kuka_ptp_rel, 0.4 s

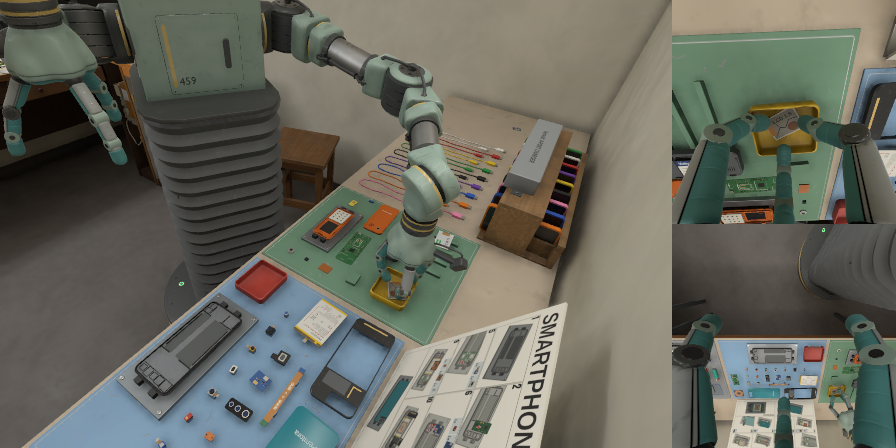R joints 106 49 -74 118 -120 140 111, 390 -229 314, 0 0 -100, 0 100 0, 142, tips 0 -82 147, 71 41 147, -71 41 147. L joints 82 26 -92 57 -121 96 -30, 630 226 32, -1 -3 -100, 85 -53 1, 37, tips 0 26 146, 23 -13 146, -23 -13 146. Torso joints 346. Base. Camera 981 -130 584, -66 38 -65, 45 89 6

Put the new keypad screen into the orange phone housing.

L: PTP_REL {A1 1.31, A2 2.02, A3 -0.24, A4 2.66, A5 0.28, A6 0.83, A7 -1.03}
L: GRIP(40.1)
L: SET_thumb({thumb_x 0.0, thumb_y 1.9, thumb_z 0.0})
L: SET_index({index_x 1.4, index_y -1.2, index_z -0.1})
L: SET_middle({middle_x -0.9, middle_y -0.8, middle_z 0.1})
